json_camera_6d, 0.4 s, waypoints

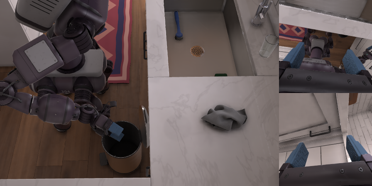R -87 178 1220, 85 49 -18, 2 -37 -93, 94. L 83 -479 1212, 1 52 85, 1 85 -52, 94. Camera 1971, -1 -52 -85
{"right": {"position": [-0.087, 0.178, 1.220], "rotation": [0.524, -0.787, 0.327, 0.023, -0.370, -0.929], "gripper": 0.094}, "left": {"position": [0.083, -0.479, 1.212], "rotation": [1.000, -0.012, -0.007, 0.007, 0.852, -0.524], "gripper": 0.094}}

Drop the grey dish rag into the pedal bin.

{"right": {"position": [-0.042, 0.161, 1.090], "rotation": [0.646, -0.757, -0.099, -0.240, -0.078, -0.968], "gripper": 0.094}, "left": {"position": [0.083, -0.479, 1.212], "rotation": [1.000, -0.013, -0.007, 0.007, 0.851, -0.524], "gripper": 0.094}}
